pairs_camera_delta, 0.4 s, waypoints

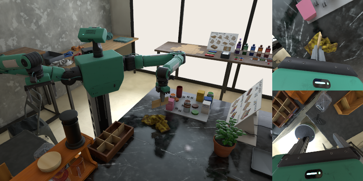R -495 35 1005, 3 87 49, -87 26 -41, 110. L 182 65 1311, 4 87 49, 43 43 -79, 3. Base. Camera 863, -3 -87 -49

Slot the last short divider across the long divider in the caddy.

R: position x=-1 y=+0 z=+0 | L: position x=-122 y=+50 z=-65 rotation rx=+0.6 ry=+20.9 rz=+12.1 grip=-3 | base forward=+0 left=+0 turn_left=+0.0
